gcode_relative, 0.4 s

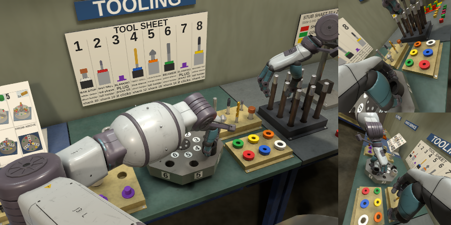R 721 -335 245, 1 0 -100, 55 84 1, 45, tips 22 25 153, 34 91 155, 9 91 154. L 719 -73 90, 1 0 -100, -77 64 0, 42, tips 22 -26 153, 34 -89 154, 8 -88 154. Base. Camera 63 318 766, 77 -29 -57, -37 -93 -4

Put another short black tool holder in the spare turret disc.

T1 G91 G1 X0.0 Y0.0 Z0.0 A0.0 B0.0 C0.0 S45.7
T2 G91 G1 X0.5 Y0.1 Z-0.6 A0.0 B0.0 C0.0 S45.9
T2 M100 (thumb) -0.1 11.2 2.0
T2 M100 (index) 1.0 -6.2 1.1
T2 M100 (middle) -0.2 -6.1 1.3
